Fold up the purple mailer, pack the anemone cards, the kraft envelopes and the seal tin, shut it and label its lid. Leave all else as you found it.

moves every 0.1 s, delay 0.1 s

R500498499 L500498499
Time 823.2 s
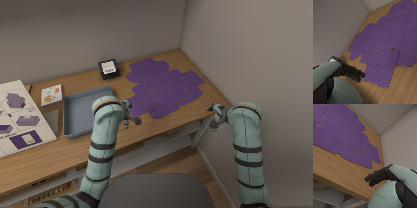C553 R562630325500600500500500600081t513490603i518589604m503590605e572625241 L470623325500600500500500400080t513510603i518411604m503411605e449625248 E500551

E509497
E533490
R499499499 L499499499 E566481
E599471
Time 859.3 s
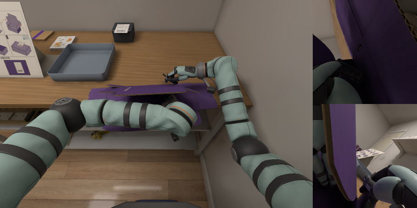C552 R516600354447584513418446517000t526569587i516560605m507519588e567600281 L502607332435561545439493421080t513507604i515417606m503412606e442576298 E500540

R517493494498510499500t489455517i501501501m496539516 L498504500497500501500t500488500i503510500m500511500
R521490493498513496500t490456515i501504501m498535510 L497504499t500489500i504511500m500513500
R519491496497514494500t488458510i501503500m499524504 Lt500488500i504513501m500512500
R515491499495513492500t485456505m500524503 L497502498t500493500i504513501m500512500
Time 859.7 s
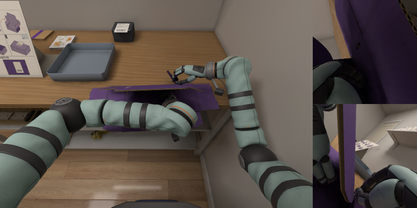C553 R524596351453586519419450531000t524543598i517560605m503548601e573604275 L502607331435562545439493421053t513490605i513423605m503427605e443576297 E500540

R508486495494510489500t484456503m501524504 L497493496499499500500t500495500i504513501m501510500
R500482491494507486500t483463501m502519503 L498485492500499498500t500497500i504512500m501505500
R487478490494502485500t494495500e503477520 L497483487502498492500t499500500i501499500m501500500
R478476490495498485500t502512501i500499500m501502501 L494488481504497487500t500489498i500504499m500504499
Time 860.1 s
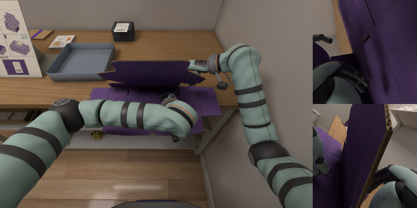C553 R525590347472595516417468545054t509500603i518562605m504572605e579600276 L501603328437564544439495421034t513484605i518436605m504437605e442576296 E500540

R469480495498495485500t504517501m501498500 L493494478506497485500t500499500i500503500m500502500
R464489501501493487500t504500501m500498500 L494497478506497484500t501491498i500508499m500504499e488515492
R465507504501494492500t502500501m500491500 L494497479506496484500t500504501i500502501m500500501e488515492
R470524504t501503500i499499500m500495500 L494498480506496484500
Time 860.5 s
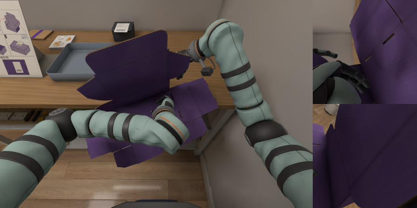C553 R513584347491599512409487539042t512512605i519562605m503570605e575588287 L500601320451573547444515419025t513477604i518440605m504440605e437583293 E500540

R480536504t501504500m500495500 L495498480506497484500i500499500
R491542504t500505500m500496500 L495497479506497485500
R497541503t501507499i499495499m500497500e491521486 L495498479506496485500
R499530501t501508499i499494499m500497499e492515489 L496498480506496485500
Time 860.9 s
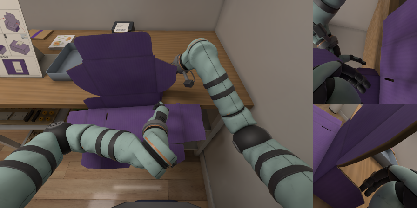C553 R506601349492599512408488538034t513516605i518561605m503562605e568593285 L498600311468579552454535418030t513482605i518440605m504439606e433591287 E500540

R500520500t500501500i500501500m500499500 L495498479506497484500e492519483
R500513499 L495499479506497484500e491520480
R500508499 L496501481506496485500e491517482
Rt500496501i500501500 L496505485507496485500e491514485
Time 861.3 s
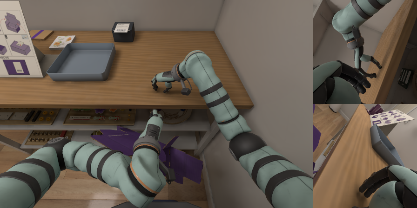C552 R506608350492599512408487538027t512521604i518561605m503561605e566598283 L496600303485580558469552420030t513482605i518439605m504439606e429601280 E500540

Rt501495501 L498511491507496485500e489511487
Rt502494501 L499516496508495486500e490507491
Rt502493501 L501520502508495487500
Rt502493502 L502521509507495488500
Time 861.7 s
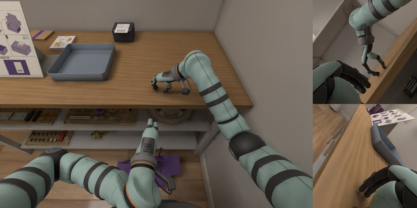C552 R505608350492599512408488538028t512521603i518561605m503561605e566598283 L496604300497576565486564425030t513482605i518439605m504439606e425606275 E500540

R501507500t502493502 L500514517505497492500
Rt502492502 L499505522
Rt502491502 L499500515
hold
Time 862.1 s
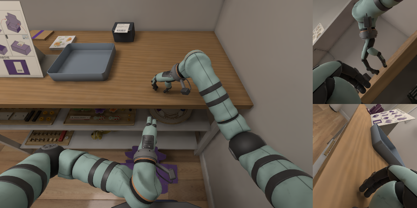C553 R505607350492599512408488538028t512520604i518561605m503561605e566597283 L496611307502571571497571430030t513482605i518439605m504439606e423603276 E500540

Rt502490502
hold
Rt503489502
hold
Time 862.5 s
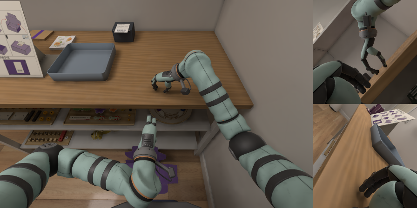C553 R505607350492599512408488538028t512520604i518561605m503561605e566597283 L496610308502571571497571429030t513482605i518439605m504439606e422602277 E500540

Rt503488502 L501499501
L501500502
Rt503487501
hold
L500499500
Rt503486501
L494499502e493494504
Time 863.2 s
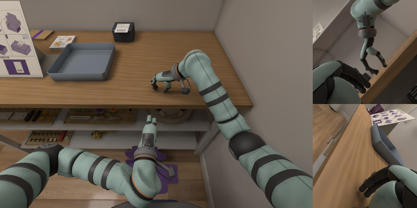C553 R505607350492599512408488538029t512519604i518561605m503561605e566597283 L496611308502571571497571429030t513482605i518439605m504439606e422602277 E500540

Rt504486501 L484498506500501500500e481486506
L477497509500502500500e472480506
Rt504485501 L474497510500502500500e468477505
L473496510499502500500e468474504
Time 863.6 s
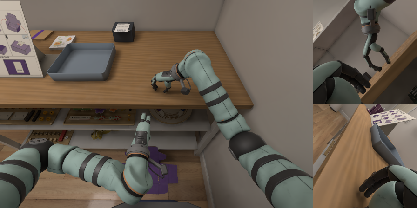C553 R505607350492599512408488538029t512519604i518561605m503561605e566597283 L490610310504571571496571429030t513482605i518439605m504439606e415597279 E500540

Rt504485501 L473495510499502500500e469472502
L477490511496502501500e472469503
L485482511491503501500e478466506
Rt504484500 L492477512486504501500e483463508
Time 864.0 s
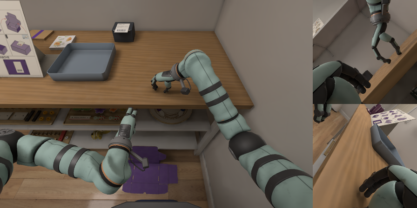C553 R505607350492599512408488538030t512519604i518561605m503561605e566597283 L480609314506572569494570428030t513482605i518439605m504439606e402585280 E500540

L498475515484504502500e489459511
L501476519483504503500
Rt505484501 L502479523483504503500
L503484526484504502500
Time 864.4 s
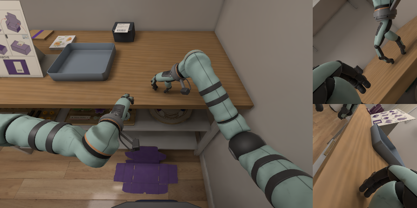C553 R505607350492599512408488538030t512518604i518561605m503561605e566597283 L477599321507586550487550415030t513482605i518439605m504439606e396567284 E500540

L503489529486504502500
L502495529489504502500
L501500527491503502500
L501504523493503501500e505492504
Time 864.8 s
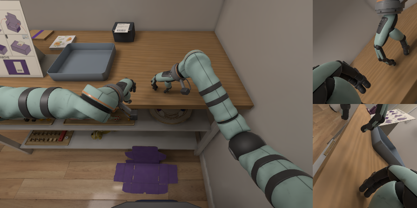C553 R505607350492599512408488538030t512518604i518561605m503561605e566597283 L478595331507595532481532407030t513482605i518439605m504439606e396555287 E500540

L502506519495503501500
Rt505485502 L501508515496502501500
L501509513496501501500
L502507510497501501500
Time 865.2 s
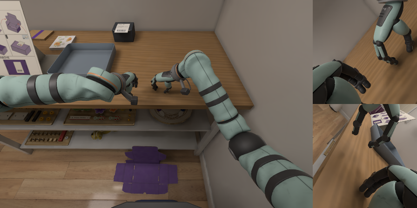C553 R505607350492599512408488538030t512518604i518561605m503561605e566597283 L478598341506598521476522405030t513482605i518439605m504439606e398553289 E500540

Rt506485501 L502503504
hold
hold
L501499500
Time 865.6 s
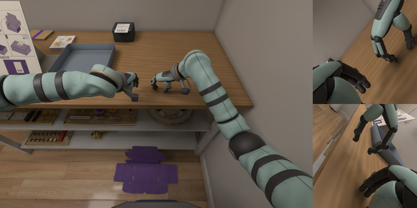C553 R505607350492599512408488538030t513518604i518561605m503561605e566597283 L478600343505598518475519405030t513482605i518439605m504439606e399554289 E500540

hold
hold
hold
Rt506484501
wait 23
Rt507484500
hold
hold
L501499500
hold
hold
hold
hold
Rt506485502
hold
hold
hold
Rt507485501
hold
hold
hold
hold
hold
hold
L500496495501500500500
L499489487503500499500
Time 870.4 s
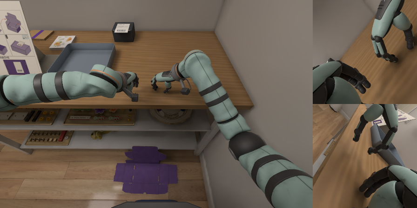C553 R505607350492599512408488538030t513518604i518561605m503561605e566597283 L478600343505598518475519405030t513482605i518439605m504439606e399554289 E500540

L496485480504501499500
L494486476505503499500
L493488474506507498500
Rt506485501 L491488475505512498500
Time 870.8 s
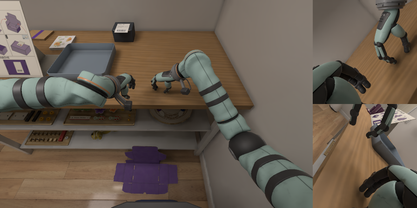C553 R505607350492599512408488538030t513518604i518561605m503561605e566597283 L475594334508596525472527408030t513482605i518439605m504439606e394552286 E500540

L491487479504515499500
L492486483504516499500
L495487488503513498500
hold
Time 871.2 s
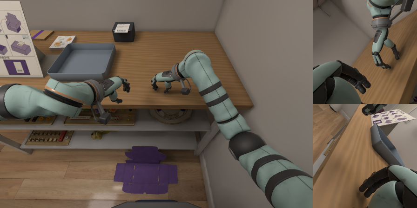C553 R505607350492599512408488538030t513518604i518561605m503561605e566597283 L472589326516594530454534418030t513482605i518439605m504439606e383548275 E500540

Rt505485501
hold
L501499500
R503502499 L503503495497498501500t500505500i500495501m500495500
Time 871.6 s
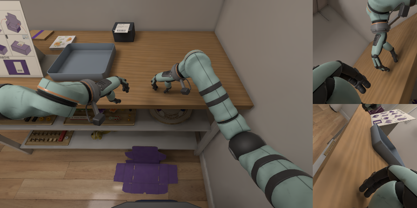C553 R505607350492599512408488538030t513518604i518561605m503561605e566597283 L471588325518594529452534419030t513482605i518439605m504439606e381547273 E500540

R503491499 L508509488493493503500t500510500i500489501m500489500
R504481498502502503500 L511514483490489505500t500512500i500488500m500487500e519503522
R505473498505507507500t498503500 L512517479489488505500
R505474497506510510500t496511500 L512523478489488505500
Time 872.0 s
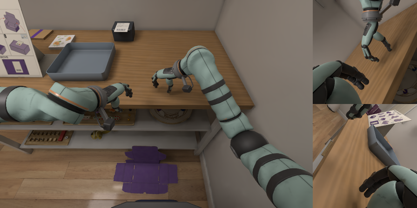C553 R506602349490598514410485540044t517505605i518561605m503561605e567596282 L474593319511597520461522411051t513492605i518429606m504428606e385547277 E500540

R505481497507511511500t496512499 L511533480489488505500i500498500
R506486498507511511500 L509542486491490504500
R506489498507511510500 L507548493494493503500
R505489498507512510500 L505550497496495501500e514533503
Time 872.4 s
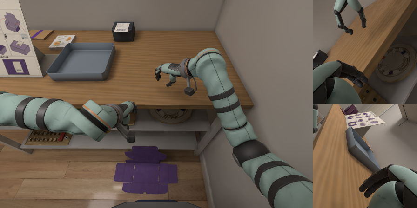C553 R508594349478594527421467552032t513517604i518561605m503561605e569601278 L478609312502600507475507404057t513495605i518426606m504425606e395556286 E500540

R504489497508512511500 L503551498497495501500e511533499
R505489497508511511500 L503552498497496501500e511534497
R506490497507511510500e500513484 L503552498498496500500e511534495
R505491498507512510500e502512485 L502552500499496500500e510532493
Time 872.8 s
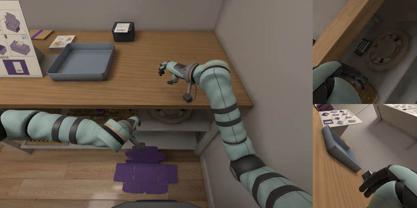C553 R510589349470586542438449560031t513517604i518561605m503561605e567608270 L479632311500600501482501402057t513495605i518426606m504425606e401570286 E500540

R504490498508512511500e498512484 L501551502499497500500e510529492
R504490497508511511500e498511485 L500551503499498500500e511527492
R505490497507511510500e499509486 L498551504500498500500e512526491
R504492498506509508500e499506490 L498551505501498500500e513525491
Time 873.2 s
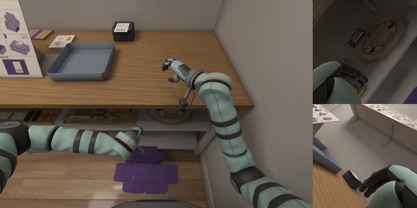C553 R512585349466575557458434562031t513517604i518561605m503561605e567613263 L480656312500600499486499401057t513495605i518426606m504425606e406583283 E500540

L498551505501498499500e515524491
L498547505e516522492
L498540504500499500500e516519493
L498528503500499500500e512513495
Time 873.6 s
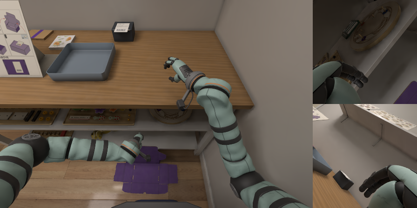C553 R512583349465571562465429562031t513517604i518561605m503561605e567615261 L479678314500600499489499401057t513495605i518426606m504425606e413594279 E500540

L499511501e506506498
Le502501499
hold
hold
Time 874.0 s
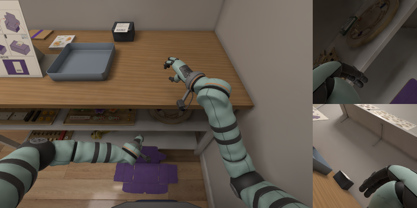C553 R512584349465571562465429562031t513517604i518561605m503561605e567615261 L479683315500600499489499401057t513495605i518426606m504425606e415597278 E500540

hold
hold
R500499500
L499498499
hold
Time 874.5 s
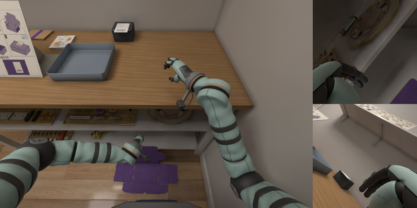C553 R512584349465571562465429562031t513517604i518561605m503561605e567615261 L479683315500600499489499401057t513495605i518426606m504425606e415597278 E500540

hold
hold
L500500499
R501498499 L500502499e498511493
L500504499e495520487
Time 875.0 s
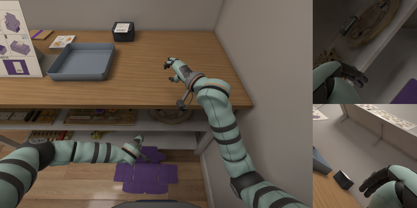C553 R512584349465571562465429562031t513517604i518561605m503561605e567615261 L478683315500600499489499401057t513495605i518426606m504425606e415597278 E500540

R500498499e498507508 L500507499e495524486
R499497499e497509510 L500509499e496525487
Re497511512 L500511499e496528488
R500497499e496513515 L500513499e497530488
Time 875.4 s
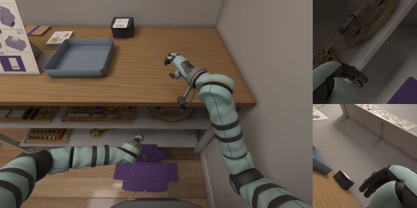C554 R512579347465571562465429562031t513517604i518561605m503561605e566614261 L478683312500600499489499401057t513495605i518426606m504425606e413603270 E500540

Re495514517 L500515499e497532488
Re495515519 L500516499500500500500e498534488
R500497498e494516522 L500518499e498536489
Re493516524 L501519499e499538489
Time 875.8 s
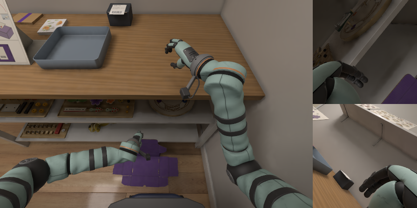C556 R512570342465571561465429562031t513517604i518561605m503561605e565610263 L478680307500600499489499401057t513495605i518426606m504425606e411607259 E500540

Re493516525 L500519499e500538488
Re492514526 L500520500e501537488
Re492513527 L501520499e502537488
Re491513527 L500520499e503537488
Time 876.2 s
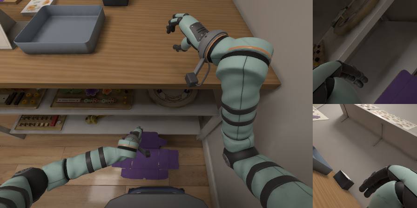C560 R512556334465571561465429562031t513517604i518561605m503561605e561604266 L478676299500600498489498401057t513495605i518426606m504425606e411610246 E500540

Re490512528 L500520499e503536488
Re490511528 L501519500e504536488
Re489509528 L500518500500500500500e505536488
Re488508528 L500517499e505535488
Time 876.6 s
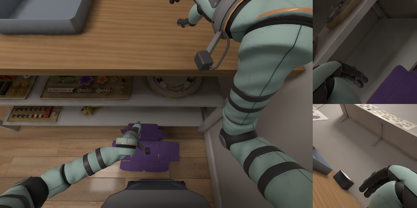C564 R512542326465571561465429562031t513517604i518561605m503561605e557595270 L478671291500600498489499401057t513495605i518426606m504425606e412612232 E500540

R500498499e488507527 L501514500e506534488
Re490506523 L500513500e508530488
R500499498e492504518 L500511500e509525488
Re494504514 L500509499e510520488
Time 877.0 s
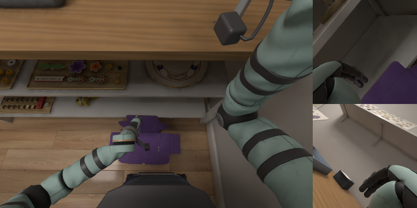C568 R512527318466571562465429562031t513517604i518561605m503561605e551583274 L478664283500600498489498401057t513495605i518426606m504425606e414612218 E500540

Re496504510 L500507499501500500500e510517489
R501500499 L500505500e510513489
Le512509489
L501500500e511505491
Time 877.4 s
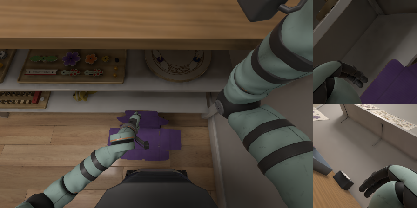C571 R512520314465571562465429562031t513517604i518561605m503561605e549576276 L478660280501600499489499401057t513495605i518426606m504425606e418612208 E500540

R500499499
hold
hold
L500507512501498500500t500499500i500501500m500502500
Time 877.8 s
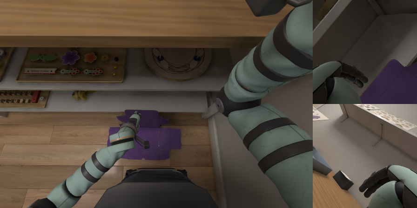C571 R512519314465571562465429562031t513517604i518561605m503561605e548575276 L478660280501600499489499401057t513495605i518426606m504425606e421613206 E500540

L501515525501497500500t500494500i500507500m500508500
L502520531500497500500t500489500i500511500m500512500
L501521534500497500500i500511500m500512500
L501522534501497500500t500491500i500505500m500506500
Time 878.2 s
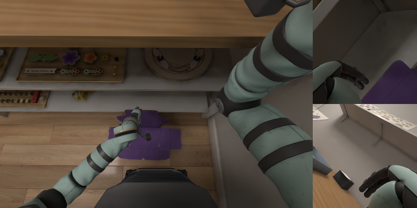C571 R512519314466571562465429562031t513517604i518561605m503561605e549576276 L479666289500600500493500400046t513490605i518432606m504432606e424614213 E500540

L501523530501497500500t500497500i500505500m500504500
L501523519501498500500i500501500m500501500e510498524
L500522509501499500500t500496499i500506499m500503499e506498517
L500522502t500498500i500501500m500500499
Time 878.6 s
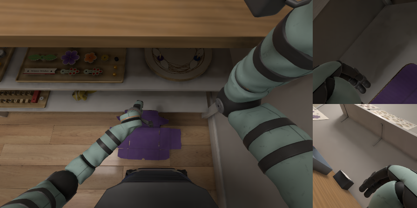C571 R512519314466571562465429562031t513517604i518561605m503561605e548575276 L479676301500600500497500400032t513483605i518439606m504439606e430613224 E500540

L500521499t500499500
L500520498
L500518498
L500511499
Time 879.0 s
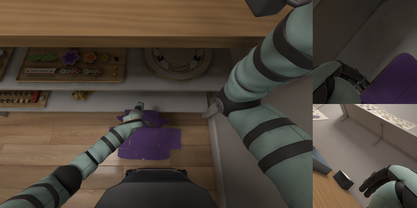C571 R512519314466571562465429562031t513517604i518561605m503561605e548575276 L479686302500600501497501400029t513481605i518440606m504440605e433613227 E500540

hold
hold
hold
Lt501492500i500506500m500505501
Lt501489499i501505500m499505501
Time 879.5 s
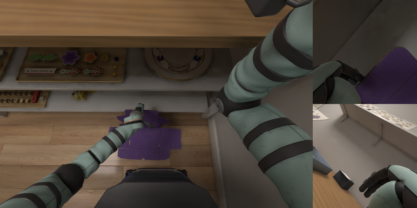C571 R512519314465571562465429562031t513517604i518561605m503561605e548575276 L479690302500600501497501400029t513481605i518440606m504440605e434613228 E500540

Lt501488499m499505501
Lt501488498i500505500m500505501
Lt501489498m500505500
Lt501490498i500504500m500506500
